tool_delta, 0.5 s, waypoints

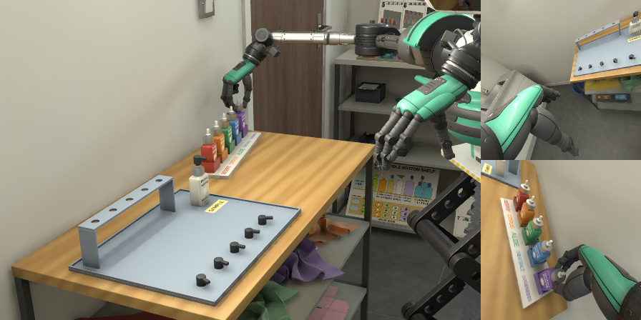R -22 526 1931, 2 100 1, -90 2 -43, 23, tips 14 29 124, 24 66 125, 6 66 125, -10 40 62, -21 40 56. L 272 361 981, 0 100 0, 99 0 16, 96, tips 15 12 123, 21 -106 124, 4 -106 125, -13 -107 122, -28 -104 102. Base. Camera 636, -1 34 94, 100 3 0

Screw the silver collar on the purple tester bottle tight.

R502500500499501600485t502513496i499492498m500493498r500500496l500501496 L500500500 B500500500
